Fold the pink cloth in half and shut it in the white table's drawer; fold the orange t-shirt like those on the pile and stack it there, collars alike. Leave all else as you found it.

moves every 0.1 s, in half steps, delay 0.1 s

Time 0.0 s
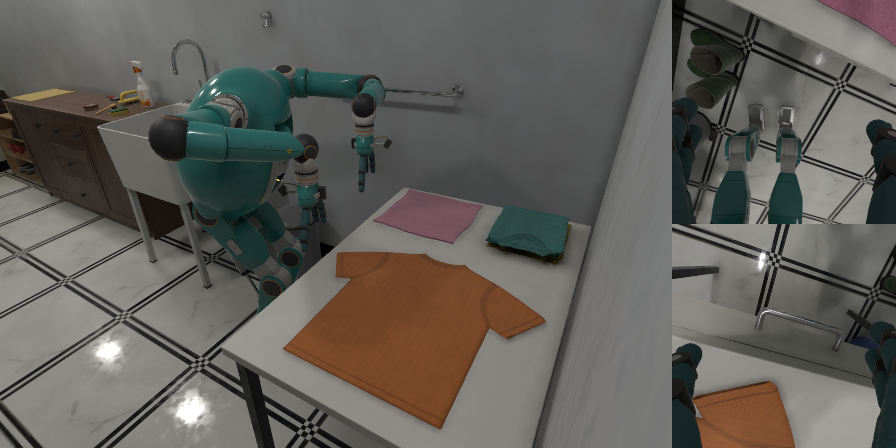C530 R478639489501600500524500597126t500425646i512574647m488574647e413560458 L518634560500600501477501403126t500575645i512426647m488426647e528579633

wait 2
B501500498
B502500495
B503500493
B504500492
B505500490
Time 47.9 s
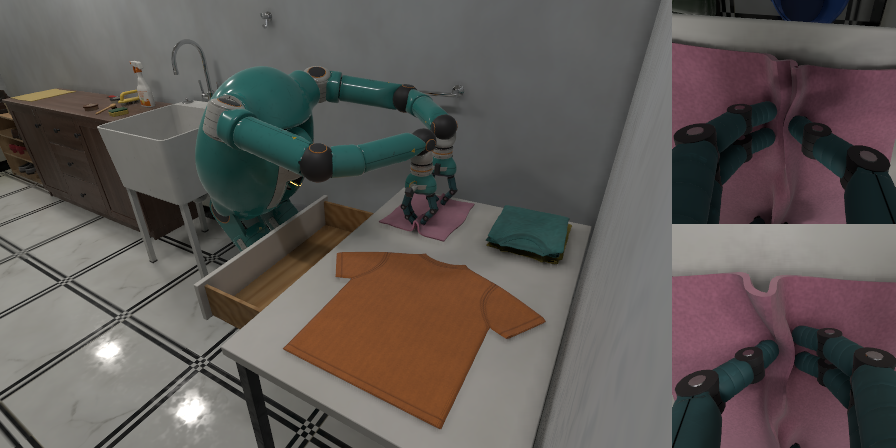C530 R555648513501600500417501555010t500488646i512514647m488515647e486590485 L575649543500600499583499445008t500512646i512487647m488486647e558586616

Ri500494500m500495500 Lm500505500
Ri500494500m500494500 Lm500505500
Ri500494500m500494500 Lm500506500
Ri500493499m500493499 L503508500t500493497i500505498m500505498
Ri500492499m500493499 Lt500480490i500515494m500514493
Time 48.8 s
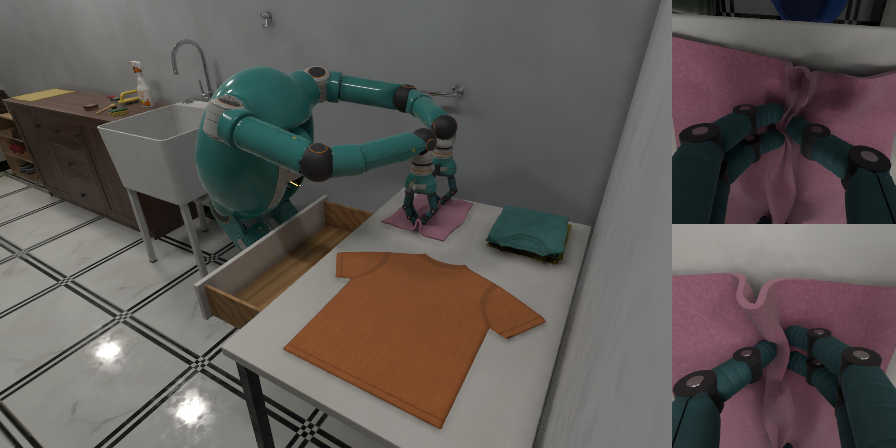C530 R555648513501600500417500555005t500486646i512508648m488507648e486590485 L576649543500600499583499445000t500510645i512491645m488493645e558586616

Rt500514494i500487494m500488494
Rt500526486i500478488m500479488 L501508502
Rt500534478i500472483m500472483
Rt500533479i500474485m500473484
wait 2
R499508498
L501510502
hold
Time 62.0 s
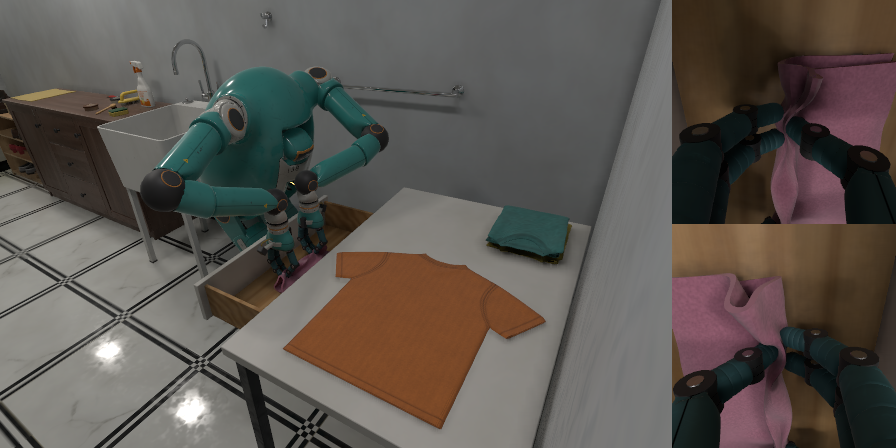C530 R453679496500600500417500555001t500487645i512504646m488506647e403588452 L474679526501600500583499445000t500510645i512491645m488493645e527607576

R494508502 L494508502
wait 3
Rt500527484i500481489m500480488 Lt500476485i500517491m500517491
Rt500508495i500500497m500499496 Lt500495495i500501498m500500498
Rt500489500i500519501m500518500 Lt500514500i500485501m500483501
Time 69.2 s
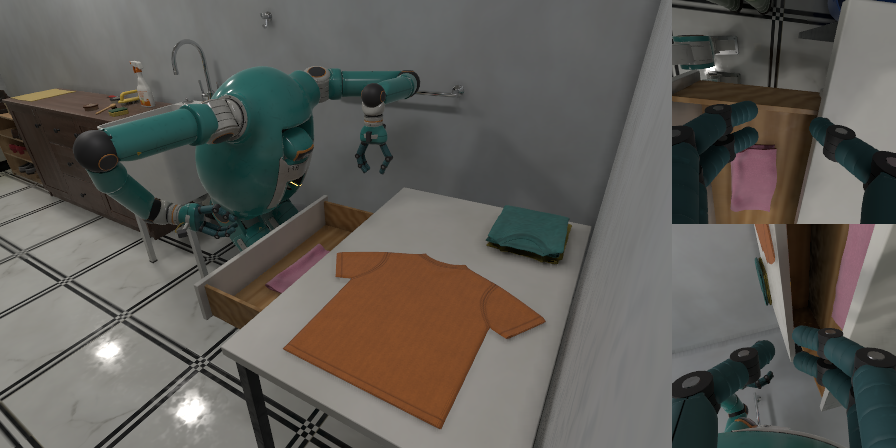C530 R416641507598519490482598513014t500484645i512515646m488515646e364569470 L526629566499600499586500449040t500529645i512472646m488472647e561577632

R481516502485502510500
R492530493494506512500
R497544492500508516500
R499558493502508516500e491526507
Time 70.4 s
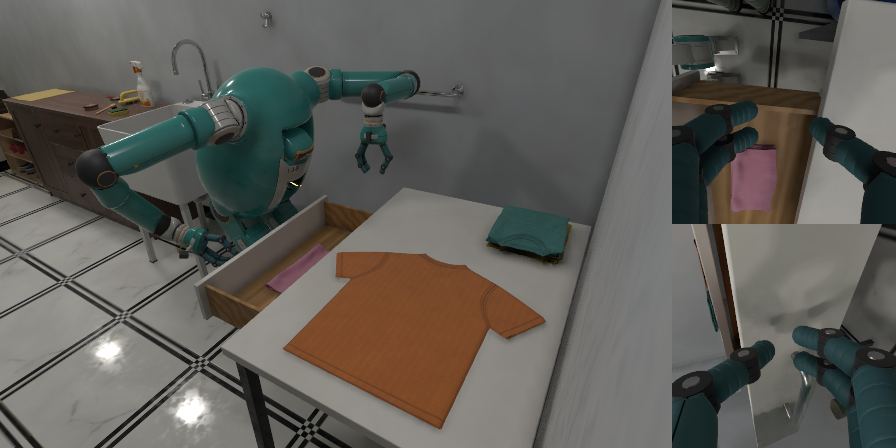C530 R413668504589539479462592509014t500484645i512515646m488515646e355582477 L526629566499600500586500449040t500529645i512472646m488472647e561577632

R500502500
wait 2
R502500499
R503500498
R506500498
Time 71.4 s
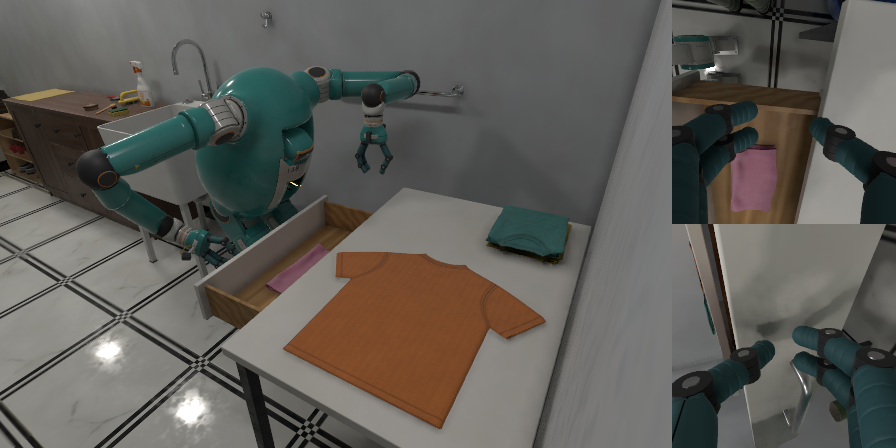C530 R415669502589540478461591510014t500484645i512515646m488515646e356583476 L526629566499600500586500449040t500529645i512472646m488472647e561577632

R518500488
R522500485
R526500482
R531500478t500498501
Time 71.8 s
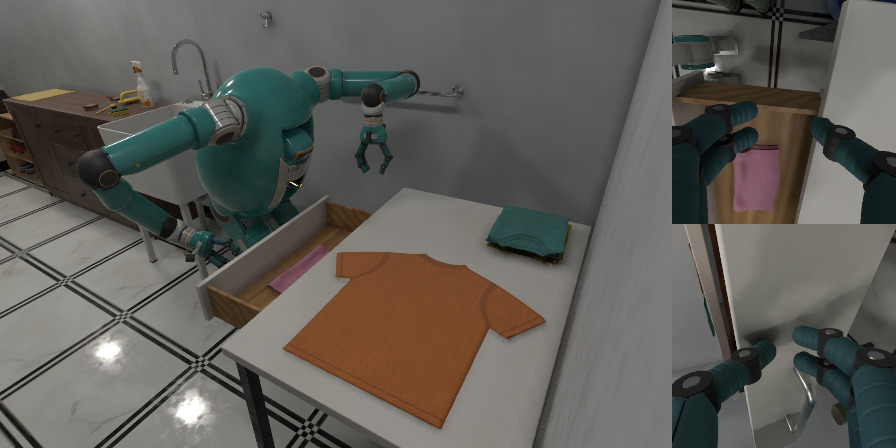C530 R419669500589540479461591510012t500485645i512515646m488515646e357582475 L526629566499600499586500449040t500529645i512472646m488472647e561577632

R533500477
R533500477
R533500477t500497501
R533500477
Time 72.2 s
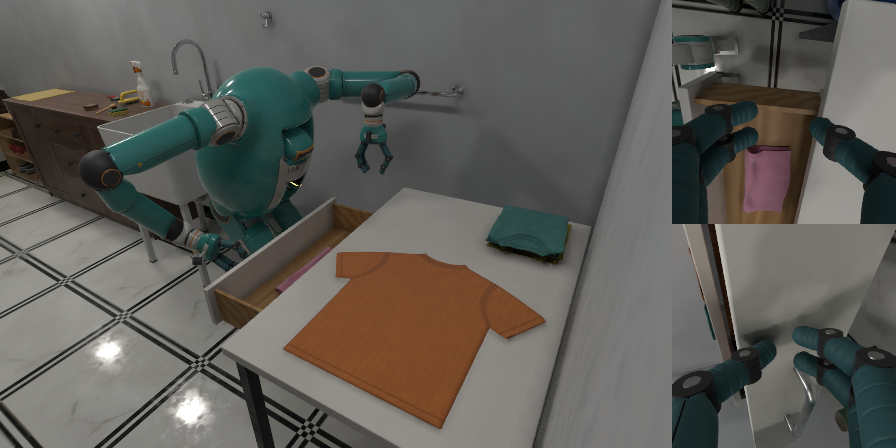C530 R426669496589540479461591510012t500485645i512515646m488515646e360582473 L526629566499600500586500449040t500529645i512472646m488472647e561577632

R533500477
R533500477t500496501
R534500478
R534500478500498500500
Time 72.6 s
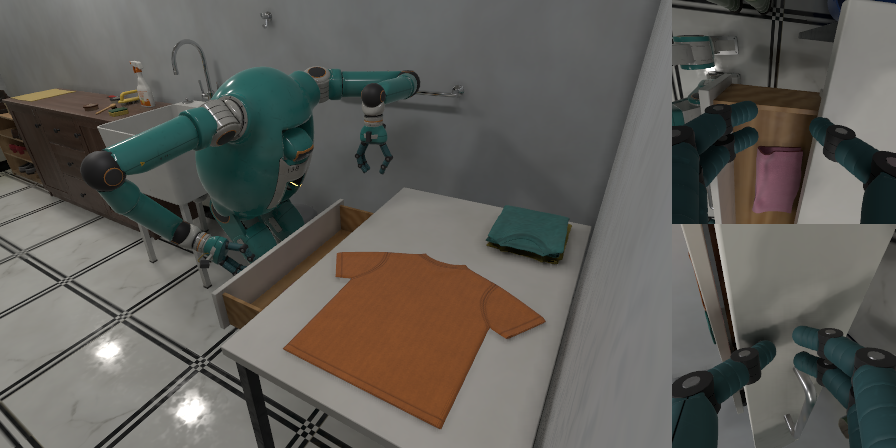C530 R432669491589541479461591510013t500485645i512515646m488515646e363581470 L526629566499600500586500449040t500529645i512472646m488472647e561577632

R533500477
R533500477t500496502
R534500478
R534500478
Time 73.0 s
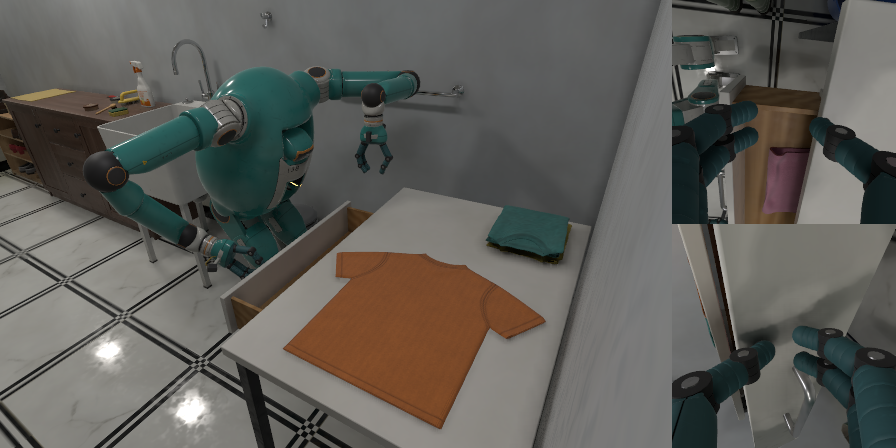C530 R439669487589540479461591510013t500484645i512515646m488515646e365581468 L526629566499600500586500449040t500529645i512472646m488472647e561577632

R532500479
R534500478
R534500478e520502487
R534500478e520502487
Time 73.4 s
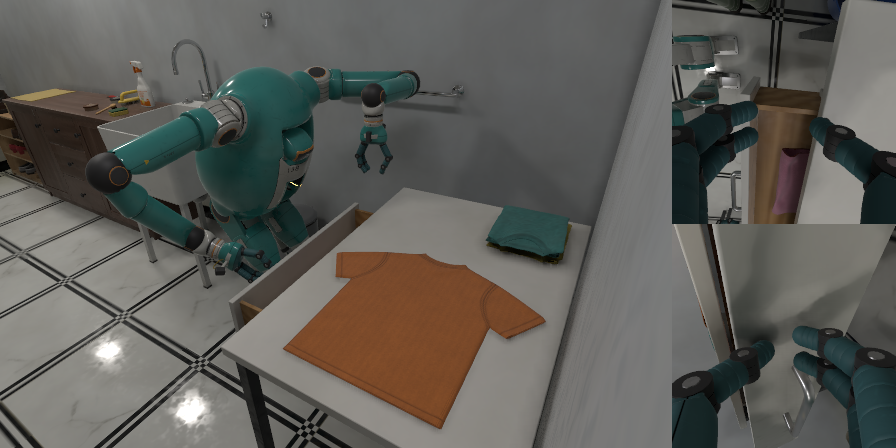C530 R445669483589540479461591510014t500484646i512515646m488515646e367582467 L526629566499600500586500449040t500529645i512472646m488472647e561577632

R533500477e509500493
R533500477e509500493
R531500478
R534500478498500501500t500497501
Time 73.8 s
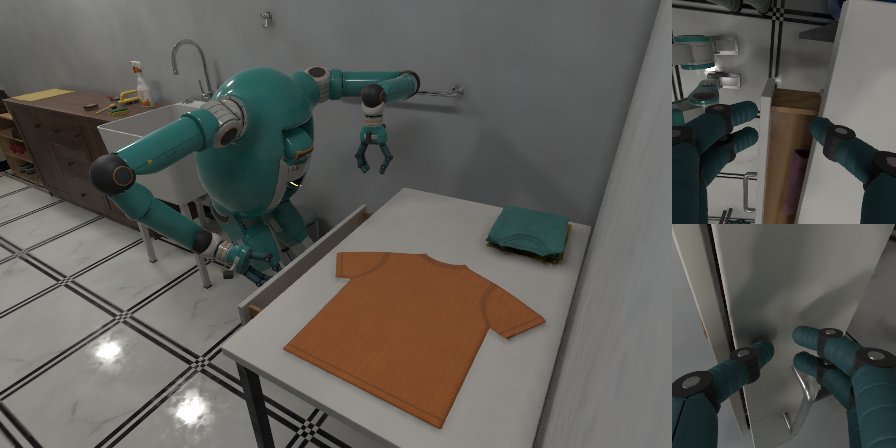C530 R452669478589540479461591510014t500484646i512515646m488515646e370582465 L526629566499600500586500449040t500529645i512472646m488472647e561577632

R534500478
R534500478
R532500479
R529500479
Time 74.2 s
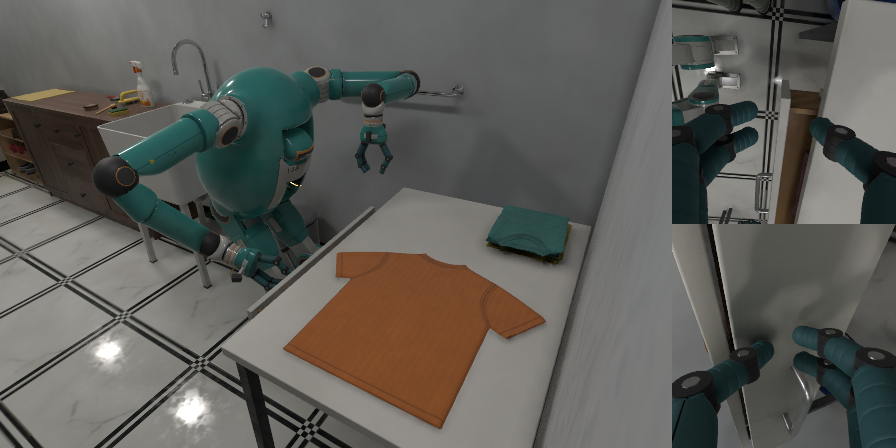C530 R458669474589541479460591509014t500483646i512515646m488515646e372583464 L526629566499600500586500449040t500529645i512472646m488472647e561577632

R528500480
R526500482
R523500484
R520500487
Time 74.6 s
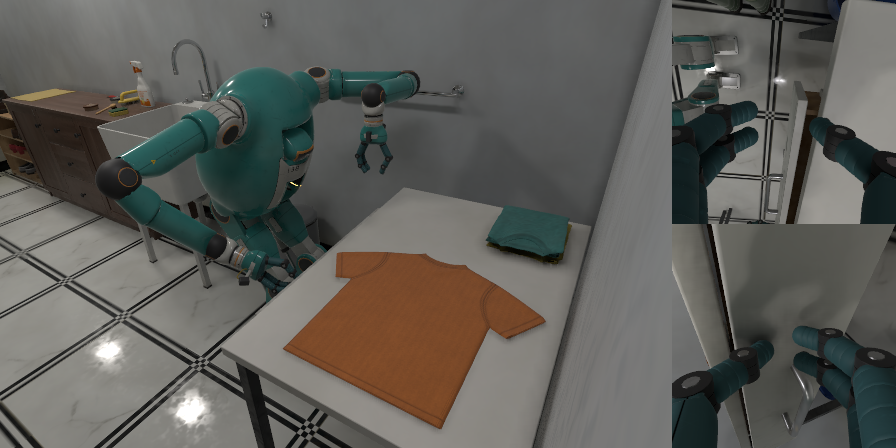C530 R464669470589541479460591509014t500483646i512515646m488515646e374584463 L526629566499600500586500449040t500529645i512472646m488472647e561577632

R518500488
R515500490
R512500493
R509500495t500498500
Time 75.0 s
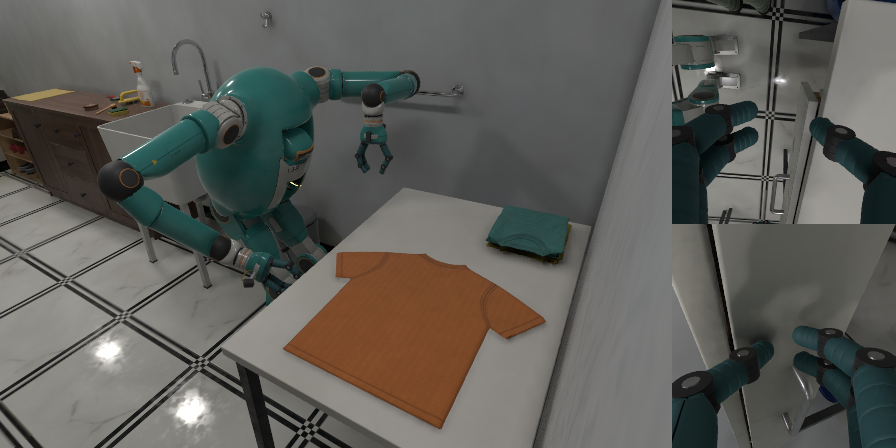C530 R467669468589541479460591509014t500483646i512515646m488515646e375585462 L526629566499600500586500449040t500529645i512472646m488472647e561577632

R508500497
hold
Rt500498501
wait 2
R503502498
R506502495
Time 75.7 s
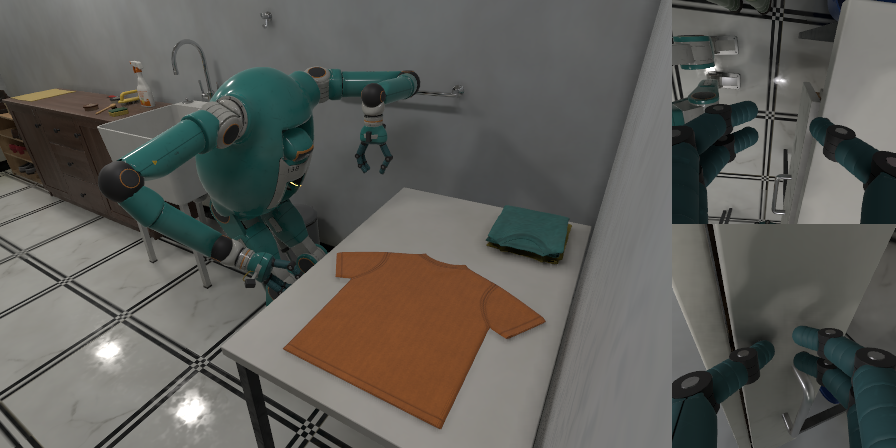C530 R468669468589541479460591509014t500484645i512515646m488515646e375585462 L526629566499600500586500449040t500529645i512472646m488472647e561577632

R509502493
R509502493t500498501
R509502493
R508502494
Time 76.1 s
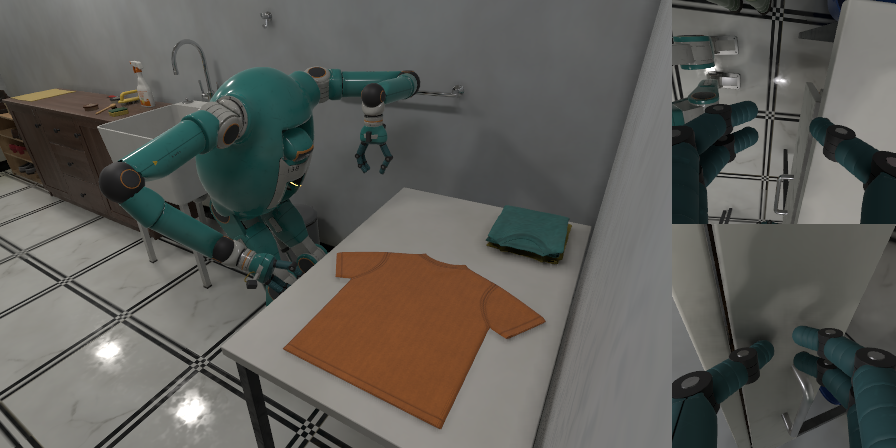C530 R469669467589541479461591509014t500483646i512515646m488515646e376586462 L526629566499600500586500449040t500529645i512472646m488472647e561577632

R509500493
R509500493t500499501
R509500493
R509502493
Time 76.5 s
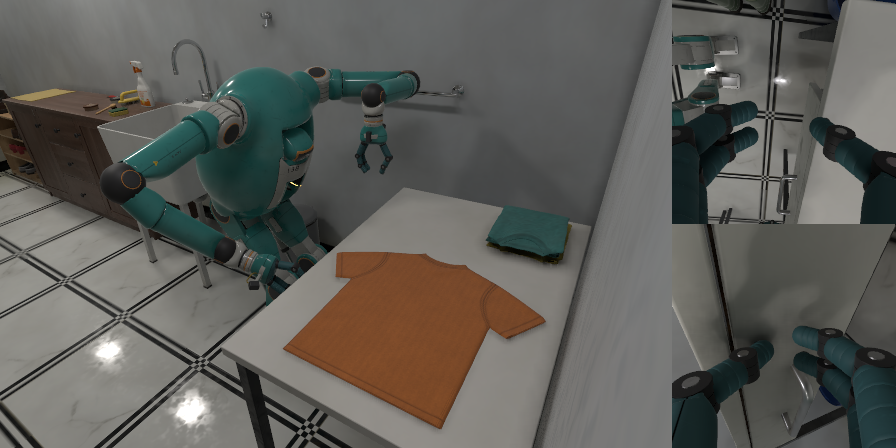C530 R471669466589541479460591509014t500484646i512515646m488515646e376586462 L526629566499600500586500449040t500529645i512472646m488472647e561577632

R513502490t500498501
R514502489
R502502499500500500500
Rt500494502
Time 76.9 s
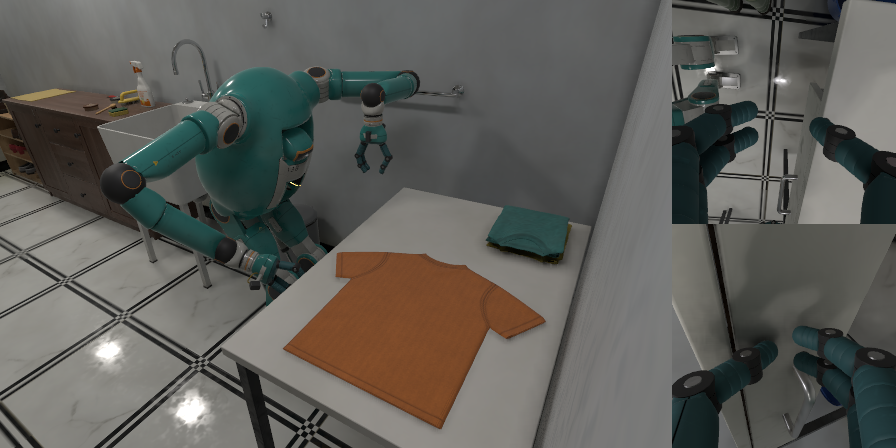C530 R471669466589540479461591509011t500487644i512515646m488515646e376587462 L525629566500600499586500449040t500529645i512472646m488472647e561577632

Rt500494502
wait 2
Rt500494502
hold
Re488506507
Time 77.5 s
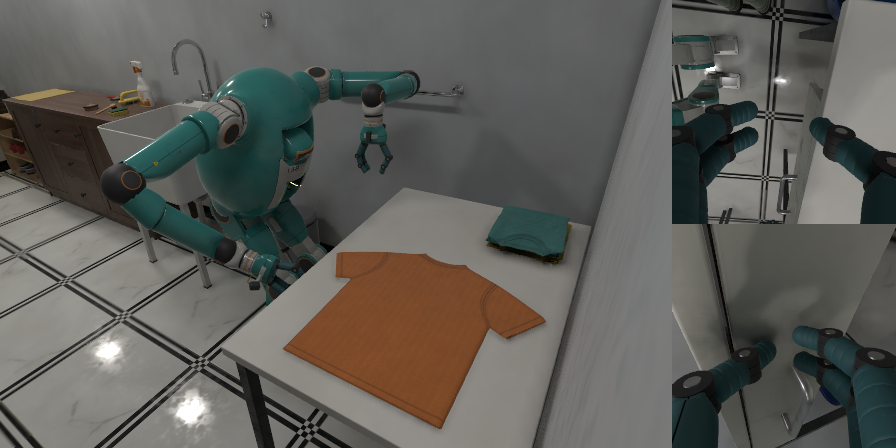C530 R471669466589540479461591509013t500485645i512515646m488515646e376587462 L526629566499600500586500449040t500529645i512472646m488472647e561577632

R502500496t500494502e474516518
R502500496500502500500t500493502e461524528
Re458528534
Re459534538
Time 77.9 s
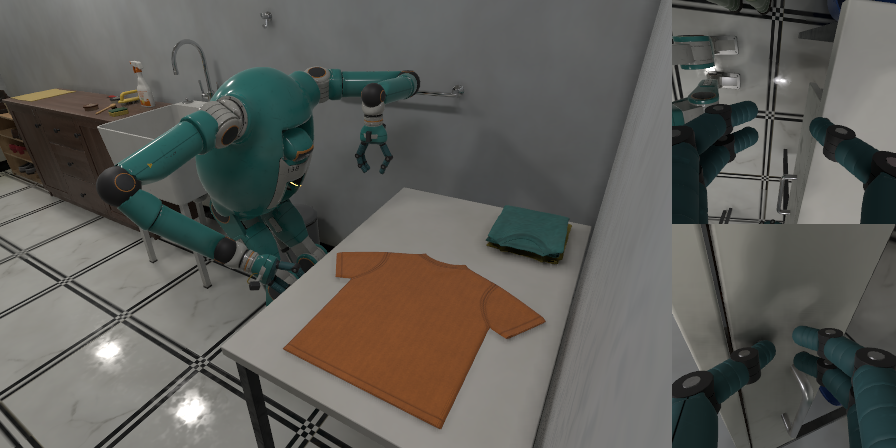C530 R471669466589541479460591510013t500485645i512515646m488515646e371590465 L526629566499600499586500449040t500529645i512472646m488472647e561577632

Re455536543
R502498493e459540548
Re463542550
R502500493498502501500e467542549
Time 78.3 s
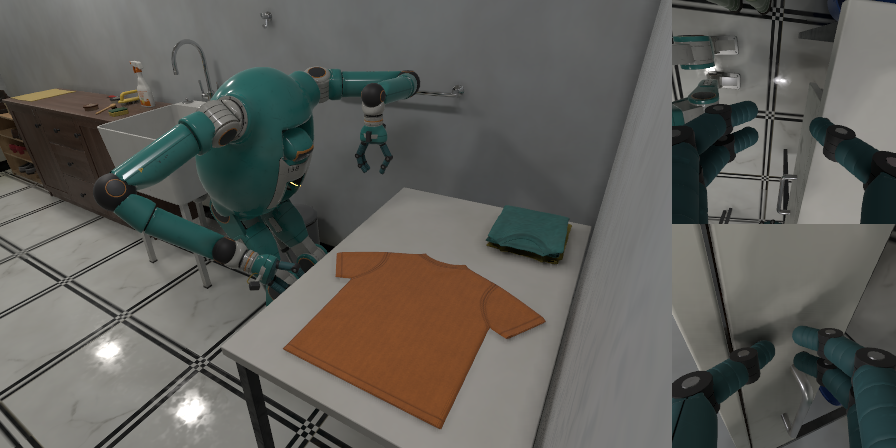C530 R471669466589541480460591510013t500484645i512515646m488515646e362597474 L526628566500600499586500449040t500529645i512472646m488472647e561577632

R502500493e473540547
Re480534542
R502500493e487530536
Re491524527
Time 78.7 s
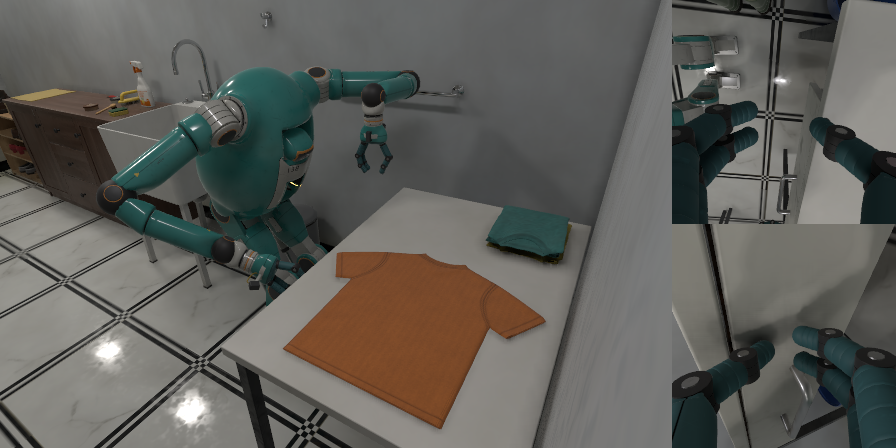C530 R471669466589541480460591510014t500484645i512515646m488515646e356605484 L526628566500600499586500449040t500529645i512472646m488472647e561577632

Re493520521
Re495516517
R502500493e498514514
Re499510511
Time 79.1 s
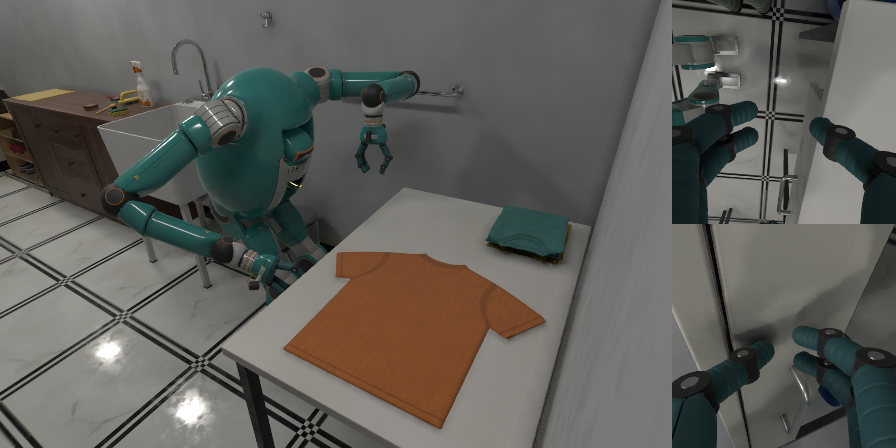C530 R471669466589541480460591510014t500484645i512515646m488515646e354609490 L526629566499600500586500449040t500529645i512472646m488472647e561577632

R502502493t500494502e499510508
Re501510507
Rt500494502e501508504
Rt500494502e501506504
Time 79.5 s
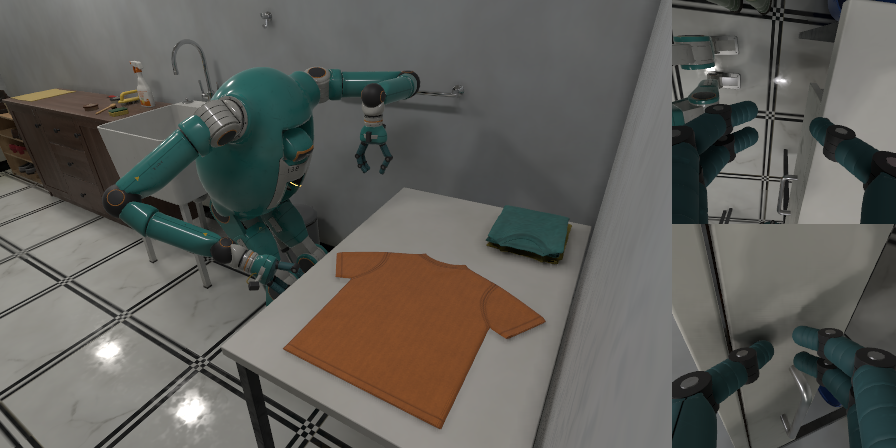C530 R471669466589540480461592509014t500483645i512515646m488515646e353612493 L526629566499600499586500449040t500529645i512472646m488472647e561577632

R502502493500502503500e501506504
Rt500495502e502506503
hold
R503502495
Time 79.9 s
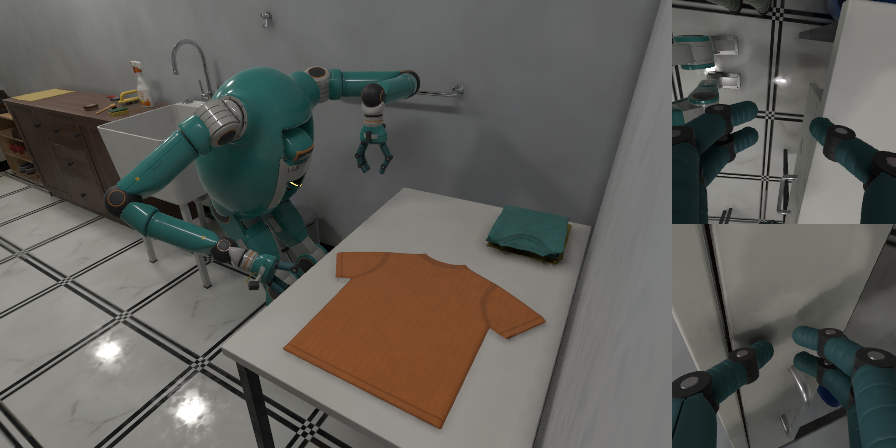C530 R471669466589541479460591509015t500483645i512515646m488515646e353613494 L526629566499600499586500449040t500529645i512472646m488472647e561577632

R499502496t500485502i500509500m500509500e499504506
R495500497t500479501i500513500m500513500e496502508
R487496500t500478501
R480492503t500480500
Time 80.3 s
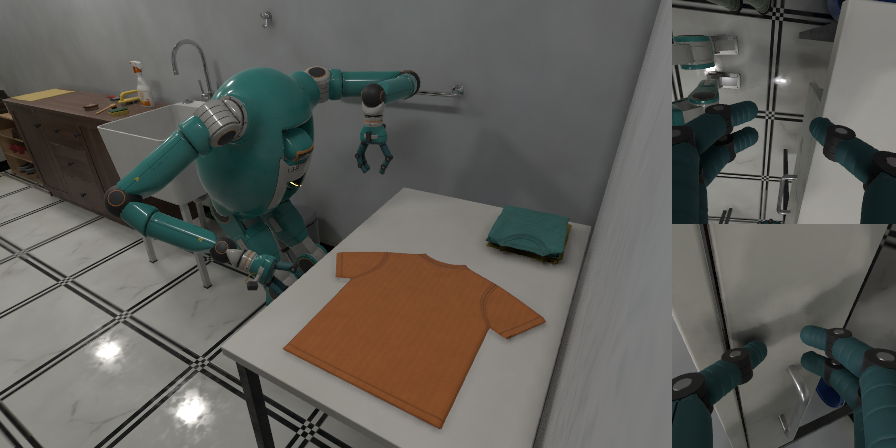C530 R470669466589541479460591509031t500475646i512523646m488523646e352613496 L526629566499600500586500449040t500529645i512472646m488472647e561577632

R474486506
R472482507499498498500t500499499
R477468503499496496500t500509499
R484452500500496490500t500511500
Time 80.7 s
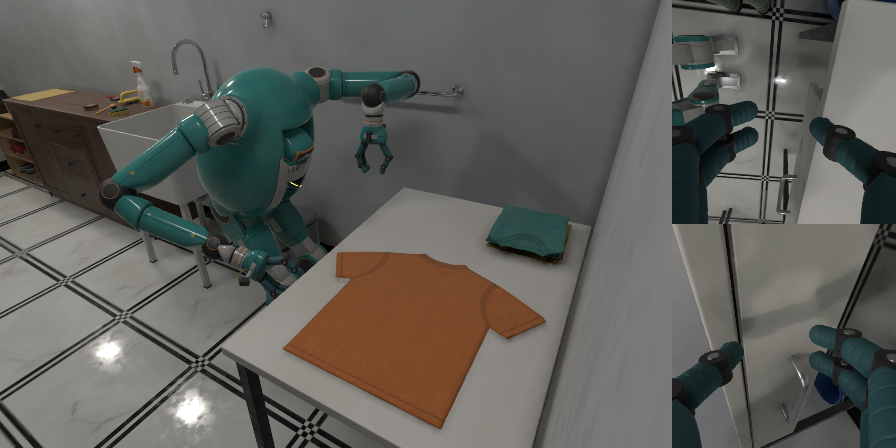C530 R465665467589540479461592509050t500460646i512528646m488528646e348609499 L526629566499600500586500449040t500529645i512472646m488472647e561577632

R489436499498494488500
R492426499497492487500
R494420499497492487500t500502500
R495422497497492487500
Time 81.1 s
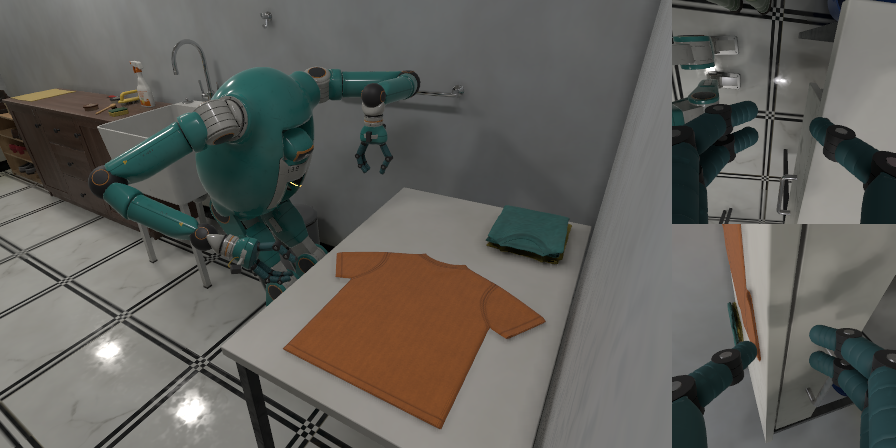C530 R462651467593532484469595506041t500470646i512528646m488528646e344601500 L526629566499600500586500449040t500529645i512472646m488472647e561577632

R498432497497492487500
R499446498499494486500
R506460495499496493500
R519472492501498504500
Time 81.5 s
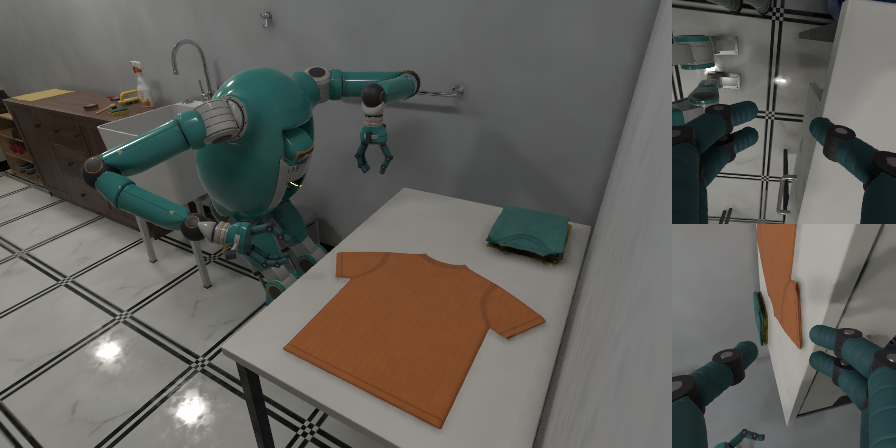C530 R462637467596523488477597504040t500471646i512528646m488528646e341594501 L526629566499600500586500449040t500529645i512472646m488472647e561577632

R540480489503500513500
R559482484502500516500
R575484479502500516500
R585486475505502516500
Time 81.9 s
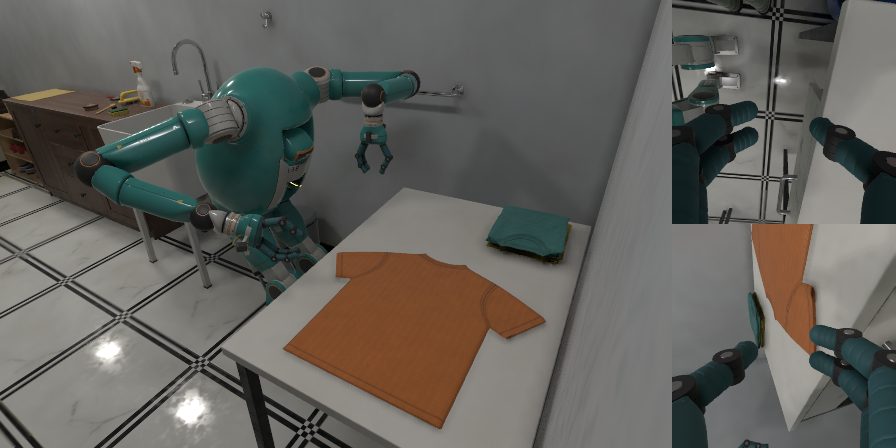C530 R472633464594533489468594505040t500471646i512528646m488528646e347587489 L526629566499600500586500449040t500529645i512472646m488472647e561577632

R589488477505502516500e590462405
R590490482504500517500
R582492491504500517500
R570492498504502517500
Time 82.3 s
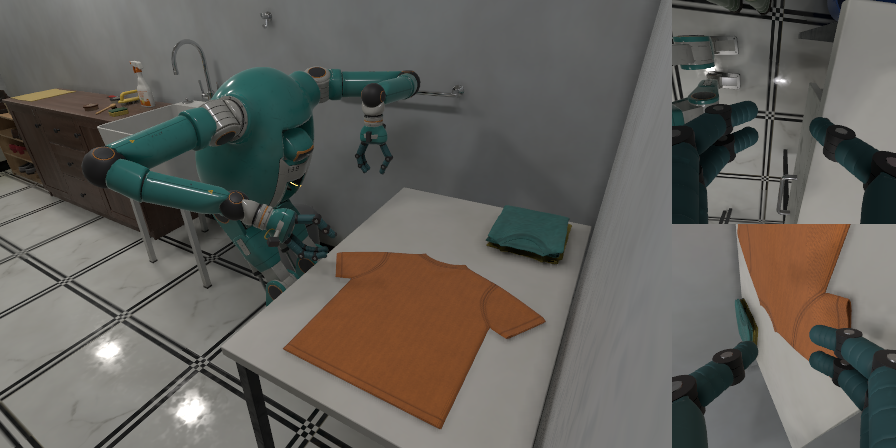C530 R491631460589545490456589508040t500471646i512528646m488528646e366578468 L526629566500600500586500449040t500529645i512472646m488472647e561577632

R553494506505502519500
R537496517506504521500e579432470
R523496520506506521500e557452482
R515496519505506519500e537478488
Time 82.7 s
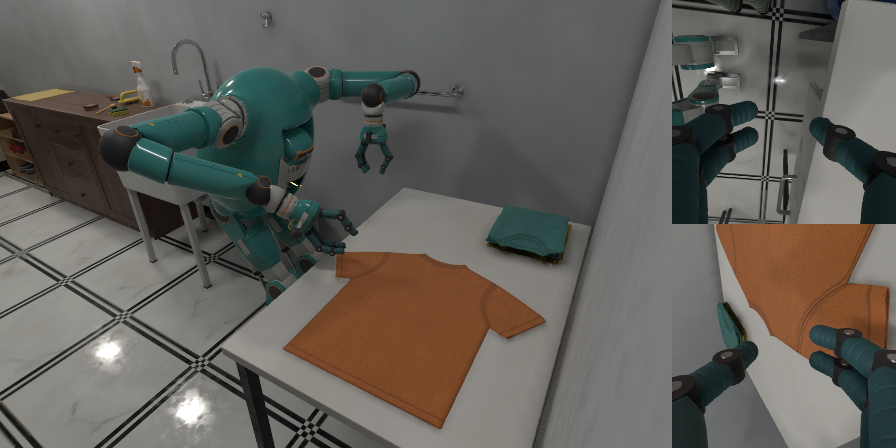C530 R501630462581557489444582512040t500471646i512528646m488528646e385565458 L526629566500600500586500449040t500529645i512472646m488472647e561577632

R512498516505506516500e525504490
R514496517507506518500e520522487
R516496523507506522500e528546483
R518496529508506527500e539564482
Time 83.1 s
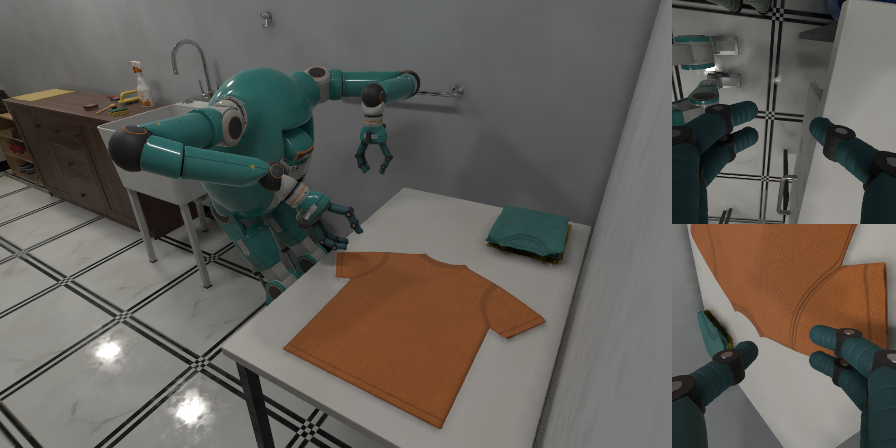C530 R503629465572568488434573519040t500471646i512528646m488528646e392564455 L526628566500600499586500449040t500529645i512472646m488472647e561577632

R519500531510508528500e553572480
R519496531510510528500
R518496532510510528500
R518494529510510528500
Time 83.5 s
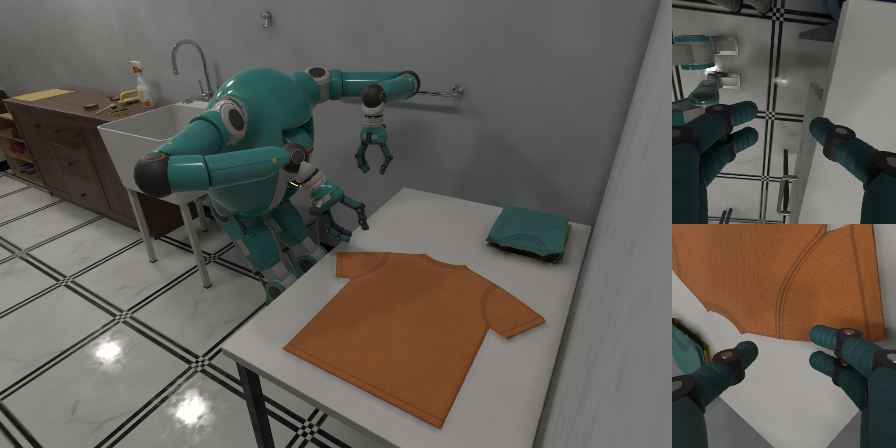C530 R507629473554584489421554529040t500471646i512528646m488528646e406581451 L526629566500600500586500449040t500529645i512472646m488472647e561577632

R517498530508510529500
R515498532507510528500
R515498534508510527500
R512498534510510528500
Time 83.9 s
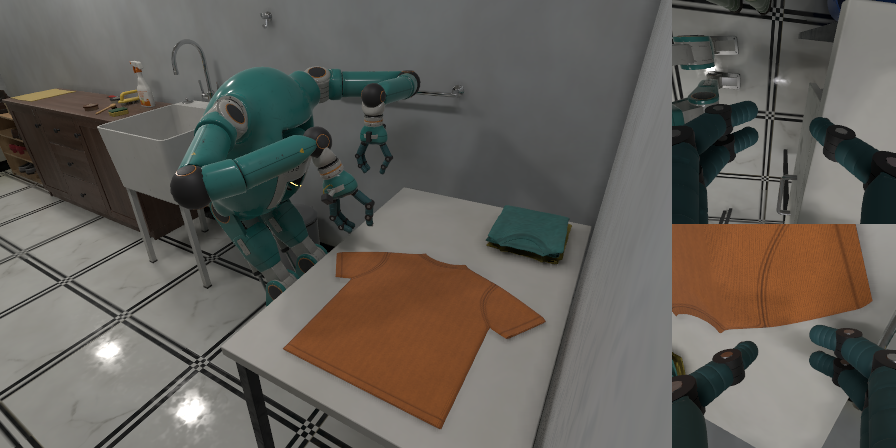C530 R509629479537592491415538537040t500471646i512528646m488528646e420586450 L526629566499600500586500449040t500529645i512472646m488472647e561577632

R510498535510510528500
R509498537508510527500
R506498533506508523500
R504498530505506522500e553494512
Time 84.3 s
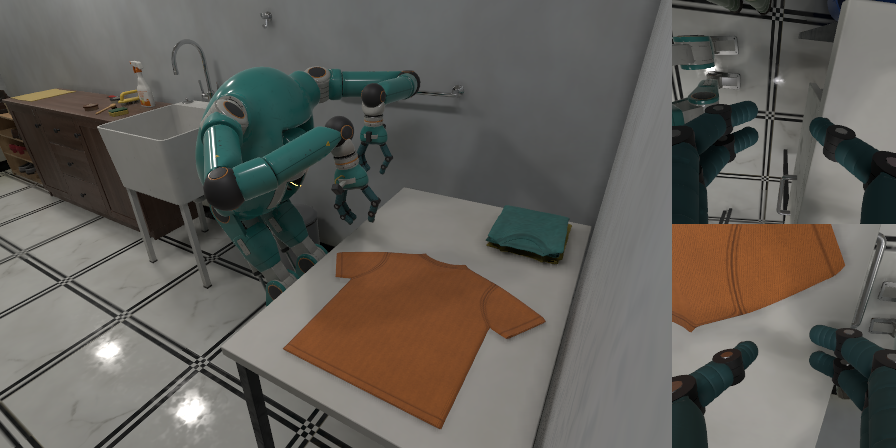C530 R511628487517598496413517545040t500471646i512528646m488528646e436589453 L526629566499600500586500449040t500529645i512472646m488472647e561577632

R503500526505506519500e543486509
R502500524505506516500e535486508
R501500520504504512500e525488506
R500498516502504509500e518488503
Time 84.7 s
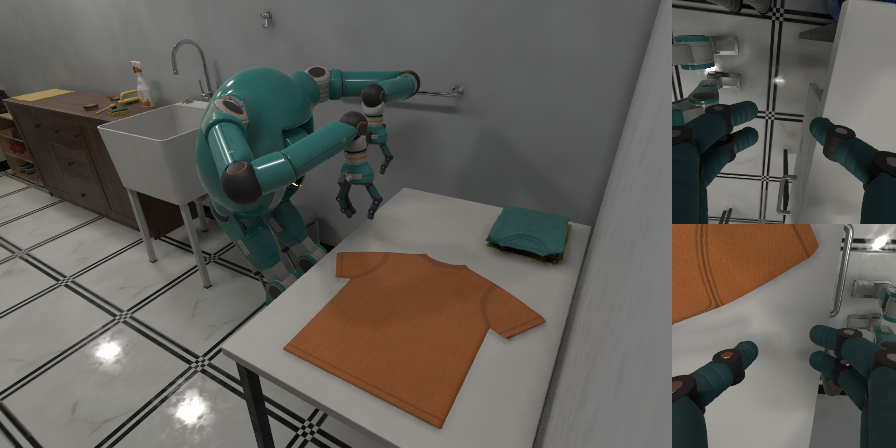C530 R511628492504600499413504550040t500471646i512528646m488528646e446587455 L526629566499600500586500449040t500529645i512472646m488472647e561577632

R500500510502502506500e512488503
R501500507502502503500e506488501
Re503492500
hold
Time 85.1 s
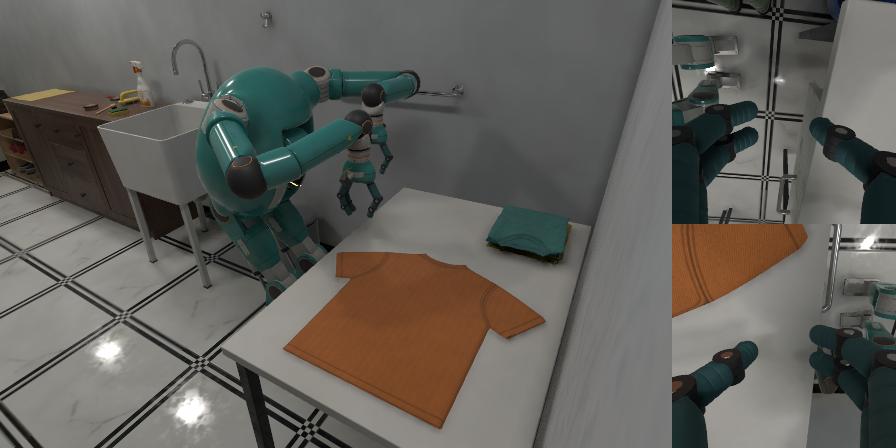C530 R511628494500600500414500551040t500471646i512528646m488528646e449585456 L526629566499600500586500449040t500529645i512472646m488472647e561577632

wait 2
B500499500
B501497500
B502493499
B503490499
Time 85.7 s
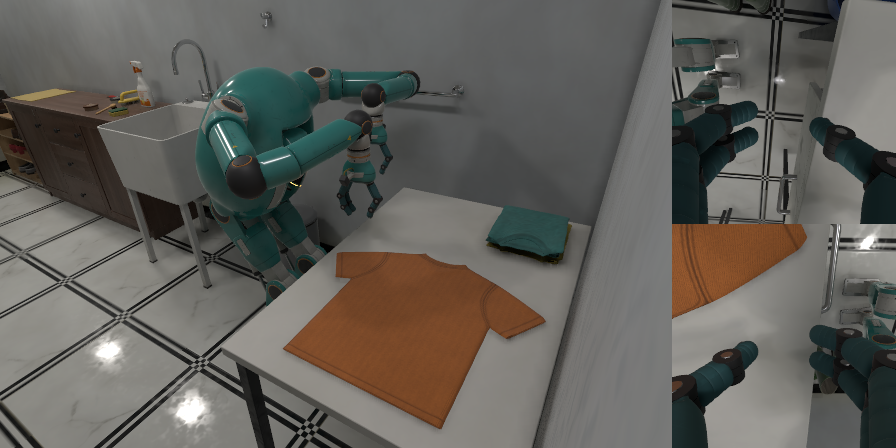C530 R511628494500600500414500551040t500471646i512528646m488528646e449584455 L526629566499600499586500449040t500529645i512472646m488472647e561577631

B504486499
B505483499
B505480499
B506477498
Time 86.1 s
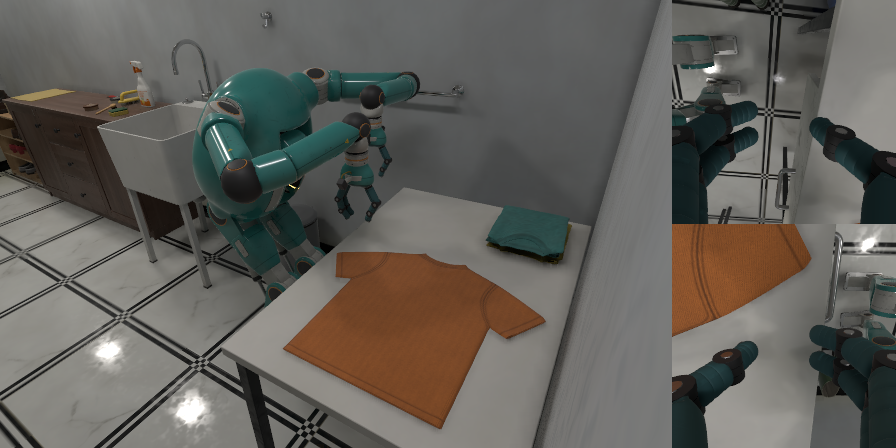C530 R509628488500600500414500551040t500471646i512528646m488528646e447584449 L524629560499600499586500449040t500529645i512472646m488472647e559577625

B507474498
B508472498
B509470498
B509468498
